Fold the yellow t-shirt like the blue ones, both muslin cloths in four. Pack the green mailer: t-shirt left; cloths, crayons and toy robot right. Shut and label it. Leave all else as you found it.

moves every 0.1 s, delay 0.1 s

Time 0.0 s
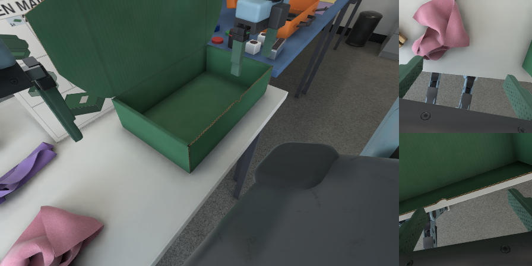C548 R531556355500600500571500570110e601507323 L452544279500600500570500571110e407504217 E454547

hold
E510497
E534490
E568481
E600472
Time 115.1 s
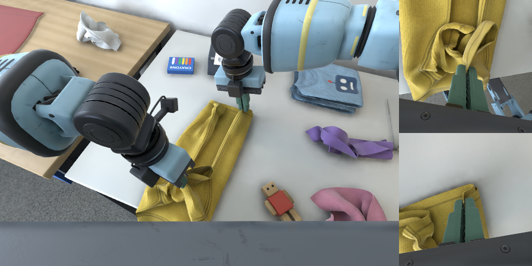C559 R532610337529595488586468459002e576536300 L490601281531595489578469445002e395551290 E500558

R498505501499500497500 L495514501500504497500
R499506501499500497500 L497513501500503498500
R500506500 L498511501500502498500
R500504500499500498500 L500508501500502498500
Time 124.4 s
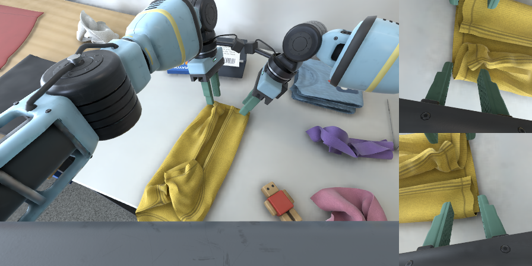C559 R532611338461592495536520591035e608549286 L513610345521592467452480415035e466550295 E500558

R499506501 Le500501499
Le496501501
R500500500 Le496500501
L500500500e499499499
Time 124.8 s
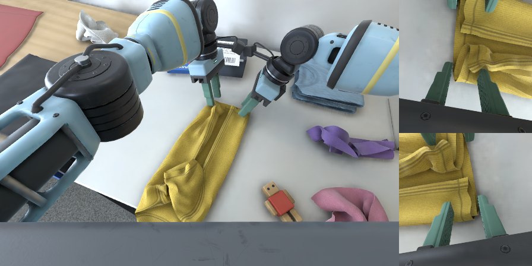C559 R532612338461592495536520591035e608549286 L513610345521592467452480415035e467550295 E500558

Le499500499
Le501500498
L500500500
hold
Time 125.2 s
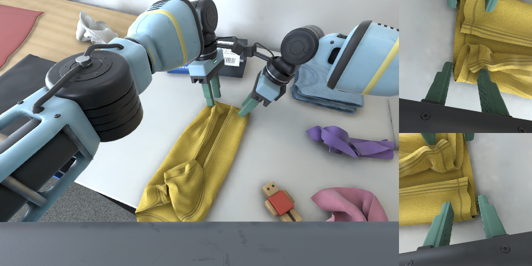C559 R532612338461592495536520591035e608550286 L513611346521592467452480415035e467550295 E500558

hold
R500501500 L500501500
R499502500 L500502499
R499502500 L501503499
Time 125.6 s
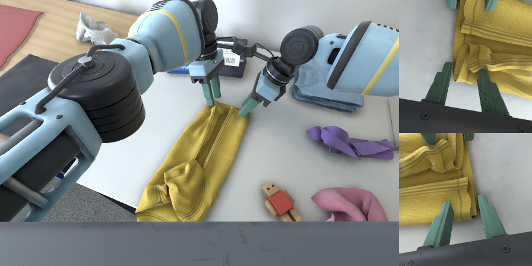C559 R532612338461592495536520591035e608550286 L513611345521592467452480415035e467550295 E500558

R499502500
R499503500 L501502499
R499503500 L501503499
R499502500 L500503499
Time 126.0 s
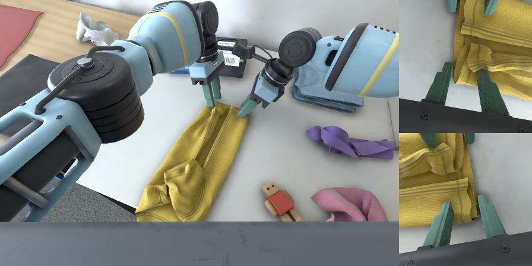C559 R532614338461592495536520591035e607550287 L513612345521592467452480415035e467551295 E500558

R499502500501500500494 L501502499500500499494
R498502499 L500502498
R498502498500500500492 L499502498500500500488
R498502498 L499502498
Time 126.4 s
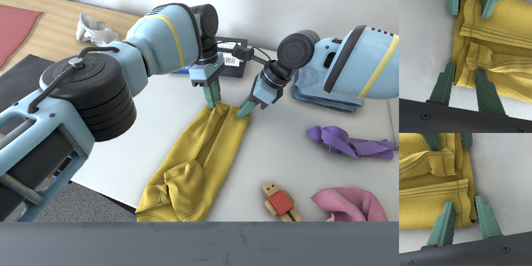C559 R531614338461592496536519591023e607551287 L513613344521592467452480415023e463552296 E500558

R499503498500500500494 L500502497500500500494
R499503498 L500502497
R498502498500500500495 L499502498500500500494
R498502497 L500502498
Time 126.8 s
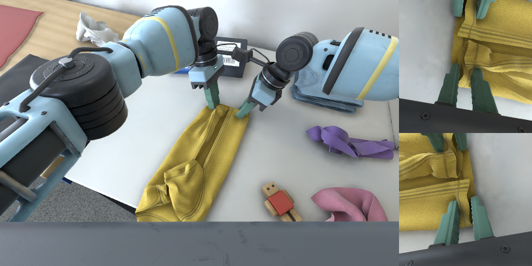C559 R530615337461592496536519591012e607551287 L513614343521592467452480415011e459553297 E500558

R499502498499500500496 L500502498500500500497
R500502498 L500502497
R500502498500500500495 L499502498500500500495
R499503498 L499502498
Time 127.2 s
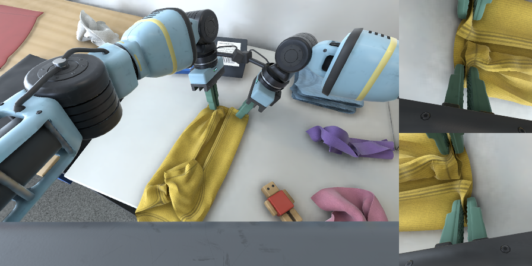C559 R530615336461592495536520591004e607551287 L513615342521592467452481415003e457553298 E500558

R500503498 L499502498
hold
R500503499
hold
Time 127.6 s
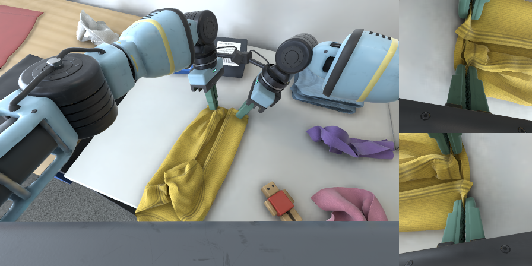C559 R530615336461592496536520591004e608551286 L513615342521592467452481415003e455553298 E500558

hold
R500502500502500499500 L500502501502499499500
R500502501504501498500 L501501502504498498500
R501501502506502496500 L501501503507497497500
R502500504508503495500 L502500504509496496500
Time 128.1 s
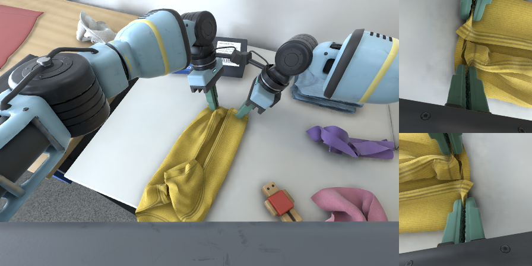C559 R530615336462593500537515592004e608551286 L513614342524593471453485413003e452554299 E500558

R503498506510504495500 L503499506510495495500
R504497509512505495500 L504498509511495494500
R506496513513505495500 L506497514512495494500
R508495518513505494500e501491500 L508496518513495494500
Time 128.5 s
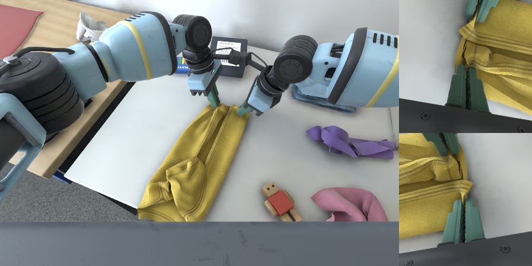C559 R531614339470594517543498590004e609548286 L514614345532594488459502409003e440554300 E500558

R509495521512505494500e498491502 L510494520513495494500
R508494520512504495500 L509493520512495495500
R505490512509503496500 L505490513508497496500
R502485503505502498500 L501485504505498498500
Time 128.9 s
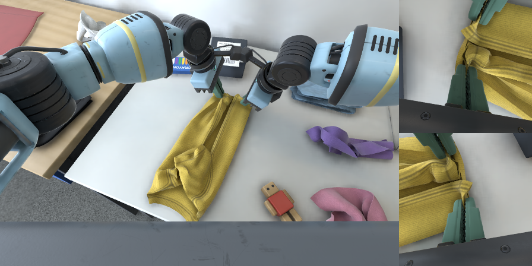C559 R535611348480591536548477585003e609545286 L518611354540591507466522409003e436554300 E500558

R498480496502501499500 L497480497503499499500e487486502
R496477493501501499500 L495476493
R494477491 L494476491
R494479490 L494479490
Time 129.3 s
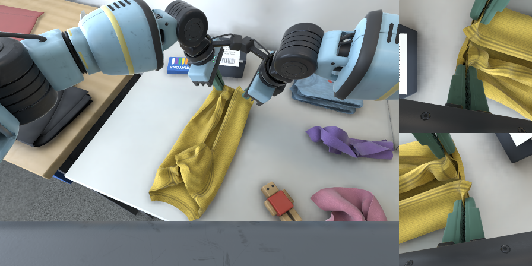C559 R534603346482590539549474583003e610542286 L517603352541591510468525409003e432549301 E500558

R494481489 L494481488
R493482487499500500500 L493482486
R492483485e500488500 L492483485
R491485483 L492484483499500500500
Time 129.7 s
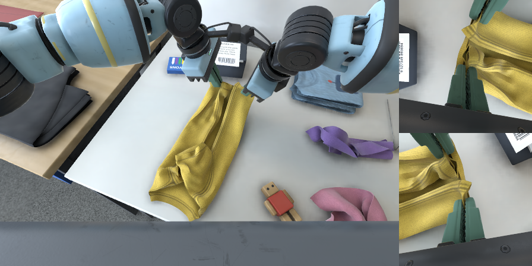C559 R530593340482591538549475583003e610537286 L513593346541591510467525409003e424544301 E500558

R491487482499499500500 L492487482
R491488482 L491488483
R491489482 L491489482e485491497
R491491481 L491490481499501500500e484491496
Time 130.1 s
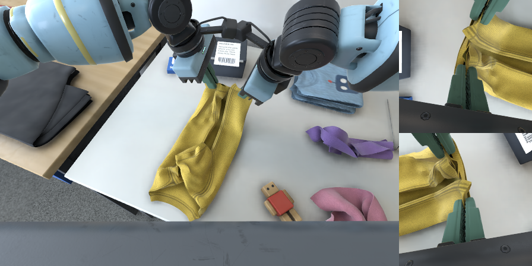C559 R526588332481591537548476584003e610534286 L509588338541591510468524409003e416541299 E500558

R491492480499500500500 L491491480
R490491480 L490492480499500501500
R490492480 L490492480
R490494479 L490493480
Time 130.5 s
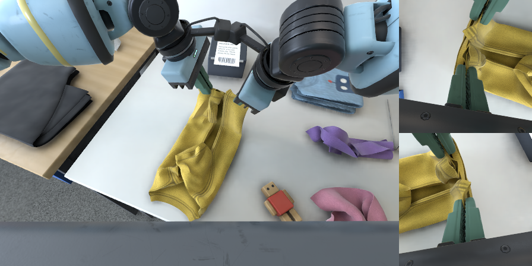C559 R522584323481591537549476584003e608531287 L505584329540591509467523408003e410538298 E500558

R490495479499500501500e496493502 L490495479499501500500
R490496480 L490496479
R490498480 L490498479
R490501479 L490501480
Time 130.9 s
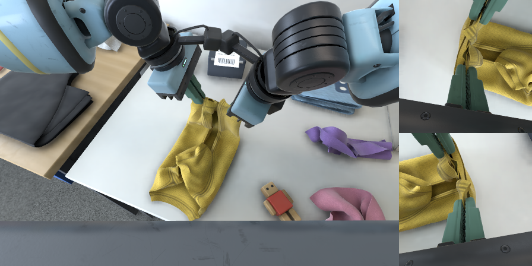C559 R518583314481591536549477584003e606530288 L500583320540591508466523409003e403538295 E500558

R490503480 L490503480
R490505480 L490505479
R490507479499499500500 L490507479
R490508479 L490508480e486501493
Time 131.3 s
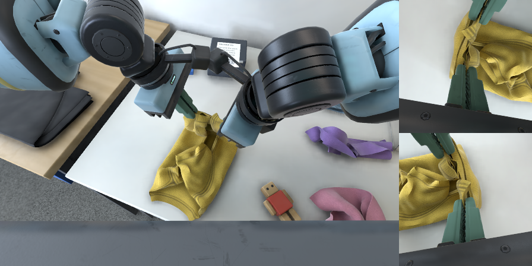C559 R513585305480591536548477585003e601531291 L496585311540591508466523409003e398539292 E500558

R490510480e486501507 L490509480e487501493
R491510481 L490510481e487503493
R491510482 L491511482
R492511482 L492511482500500500500
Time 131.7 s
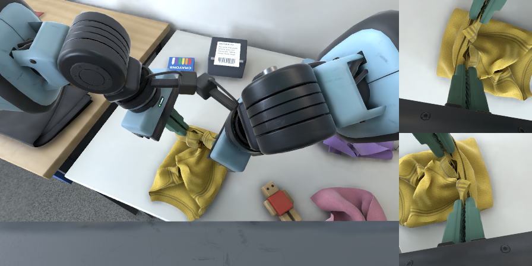C559 R509588298480591536548478585003e597531293 L492588304540591508466523409003e393539290 E500558

R492512483501501499500 L492512483501499500500
R492514483 L492514484
R492515484501500499500 L492515485501500499500
R493516485 L492516485501500499500
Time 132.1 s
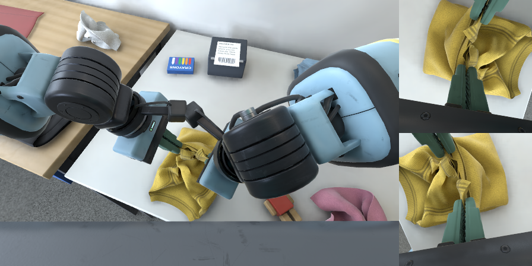C559 R505595290481591537548476584003e587536297 L488595296541591509467524409003e388543286 E500558

R493517486501501500500 L492516486501499499500
R494516487502501499500 L493516486502499499500
R494514488502501499500e479508504 L494514488
R495512490502501499500 L495512490502499500500
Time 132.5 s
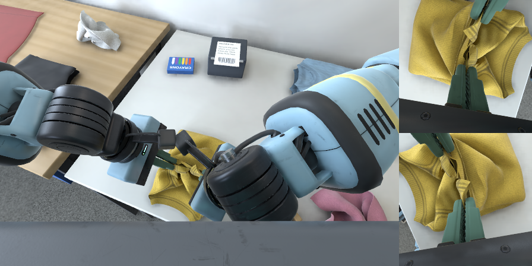C559 R502602284483590539549473583003e579541299 L485601290542590511468526409003e384548283 E500558

R497510493 L496510493502499499500
R498507495501500499500 L497507495
R498504497 L499504498501500500500
R499501499501501500500
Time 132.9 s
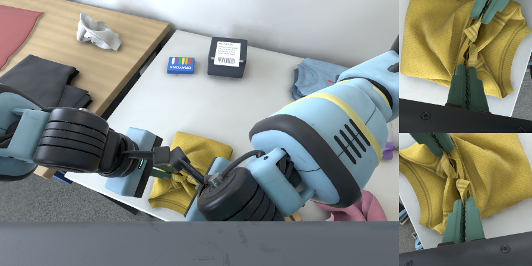C559 R501605282484590541549471582003e575543300 L484604288543589514469528409003e383550281 E500558

hold
R501500500500500500500
hold
hold
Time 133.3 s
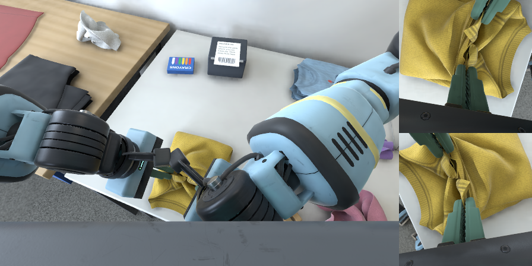C559 R501605282484590541550471582003e574543300 L484605288542589514469529409003e383550281 E500558

R499501498 L499501499
R499502496499500500500 L498502497499500500500
R498504494499499501500 L498504496
R498504493498499501500 L498505495498501501500
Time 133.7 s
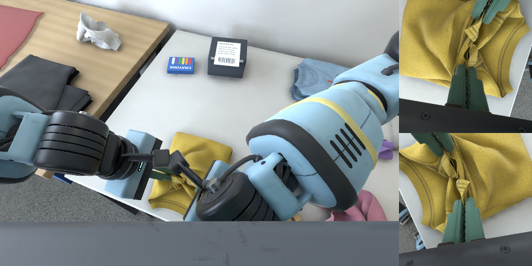C559 R500606280483590540549472582003e574544300 L483606287543590513469528409003e383551281 E500558

R498505491498499501500 L497505495498501501500
R498505491498499501500 L496505495498501501500
R498505491 L496506495498501501500
R498505492498500501500 L497505495e501497500
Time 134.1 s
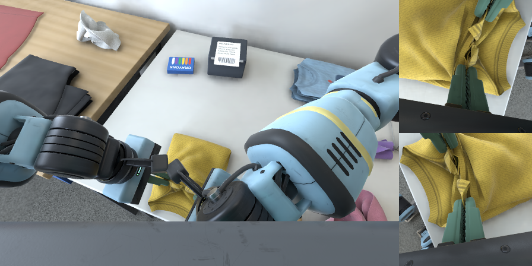C559 R499608277481591538549475584003e573546300 L482608285541590510467525409003e382551280 E500558

R498504494 L498504496499500501500e500497501
R499503496499500500500 L498503498499500501500e501500500
R499501497499499500500 L499502499e499503499
Le500500500
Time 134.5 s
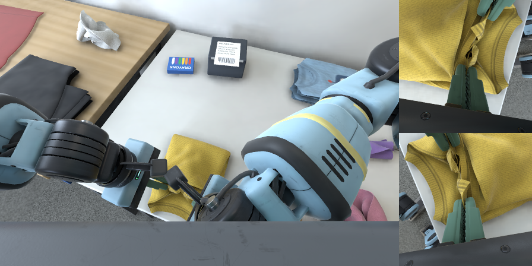C559 R499609274480591536549477584003e571549300 L481609283540591508466523409003e382551280 E500558

hold
hold
hold
R500500499500501500510 L499500500500500500510
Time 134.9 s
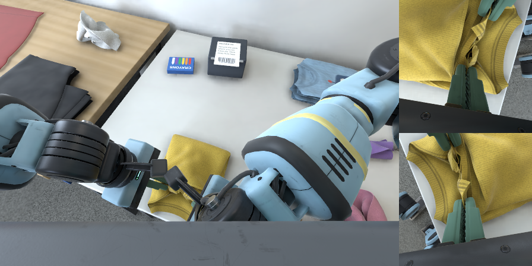C559 R498609274480591536548477585003e572549300 L481609283540591508467523409003e382551280 E500558

R500501499500501500517 L499500499500501500517
R499500498 L499500498
R499499497498500501504 L499499496500500500504
R498499494495498502500 L497499493498500501500
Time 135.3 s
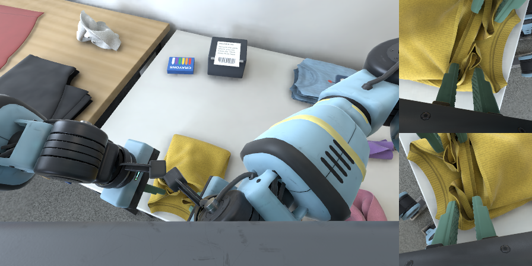C559 R498609273480591535549478584024e571549300 L481609283541591508466523409024e381551280 E500558

R496500491493497503500 L495500490495502503500
R494500488492497504500e507502499 L494500487493503503500
R494499486491496505500 L494500485492503503500
R494497485489496504500 L492498485491504504500
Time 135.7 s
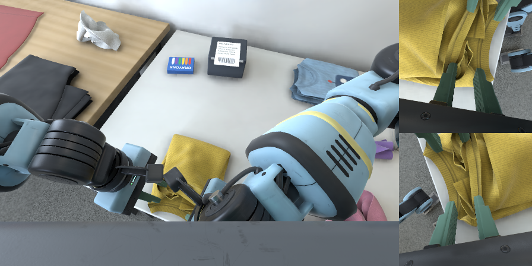C559 R496609269474593525546489588024e574550299 L478609278537593499463515408024e381550280 E500558

R496495485488496503504 L491495486491504505504
R501489488488496501500 L489489491493503504500
R507482492489497499500 L488482496495502502500
R516474500491498496500 L487474502
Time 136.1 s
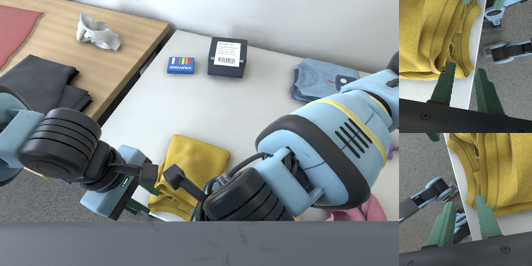C559 R496604263470595505541508591028e580549298 L473604273531594486457501410028e379546278 E500558

R522471506493499494500 L487471505
R517481505 L492481505
R506494502499500498500 L497494502499500500503
L500500500
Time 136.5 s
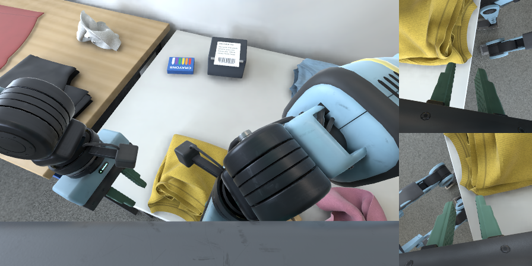C559 R503596265475597498540512591028e587542297 L470596275531594486457501410028e375541275 E500558

L500500500
R500500500
hold
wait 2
R506498504500500499500 L498499502500498501500
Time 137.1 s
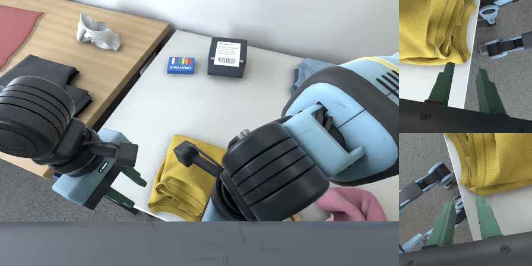C559 R503596265476597498540512591028e587542297 L470596275531594485457500410031e376541275 E500558

R512495508500501499500 L495497504500495503500
R518493511500502498500 L492495506501492504500
R522492514500502497500 L491494508501490504500
R526489517500502497500 L488493509500489504500
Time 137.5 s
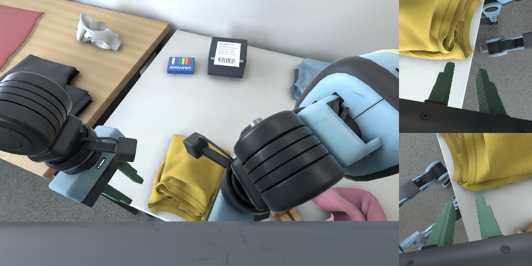C559 R509594268478598498542511590028e595539294 L467595277528595488465499406031e374539274 E500558

R529488519500503496500 L487492510500488505500
R532487520500503496500e532486482 L486491511500486506500e497488495
R533487521500503496500e531487480 L486491512500486506500
R532487522500503496500e529490480 L485491511500486506500
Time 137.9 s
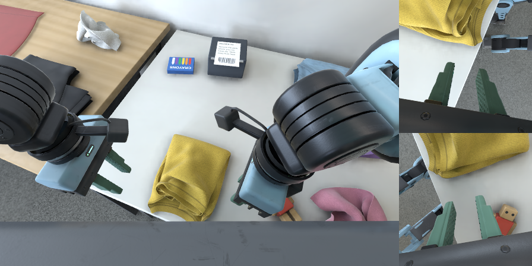C559 R522588277483599499546509588028e610534286 L462591281523597494485497401031e372535272 E500558

R532487522500503496500e525493480 L486491511500486506500
R532487522501503495500e523492481 L486491511500486506500
R533487522501503495500e520493481 L485491511500486506500
R533487521500503496500e520494480 L485491511500486506500
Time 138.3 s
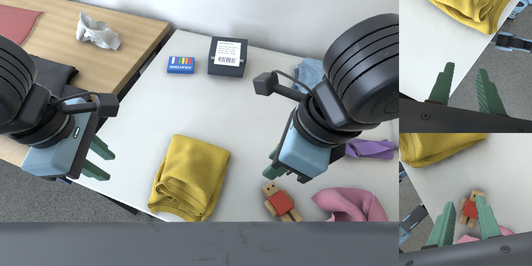C559 R534583285489599500550506586028e618531279 L456587285516599497503497400031e371532270 E500558

R532487521500503496500 L486491511500486506500
R532488521500503496500 L486491510499487506500
R531488521500503496500 L486491510500487506500
R527489518500503496500 L487492509500488505500
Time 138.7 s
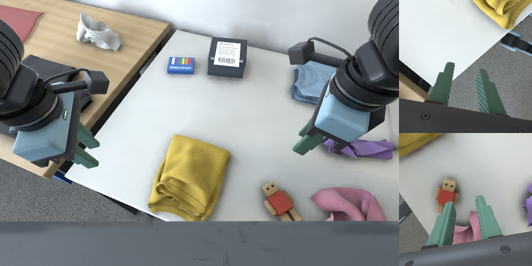C559 R551577295495600499555503584028e627530269 L449583291507600500527498404031e371529269 E500558

R523490515501502496500 L489493508500490505500
R519492512501501497500 L491495506500492504500
R514495510500501498500 L494497504500494503500
R507497506500501499500 L497498502
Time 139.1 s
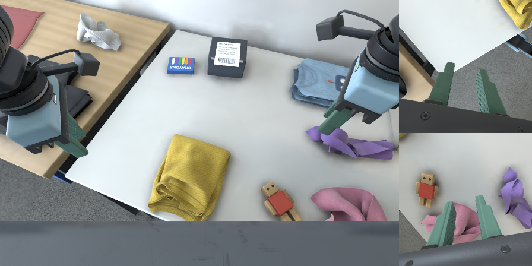C559 R560573300499600500557500582028e629529267 L445580294501600500539500408031e371528269 E500558

R502499502
hold
hold
B499499499
B498496496
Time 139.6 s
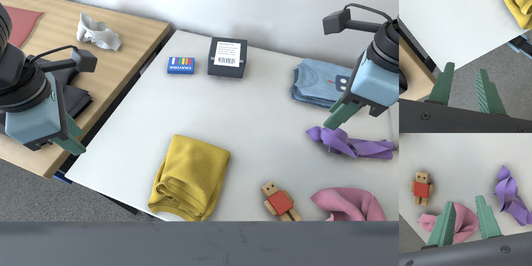C559 R561573302500600500557500582028e630529266 L444580294500600500542500409031e371528269 E500558

B497491492
B495486488
B492481485
B490477481
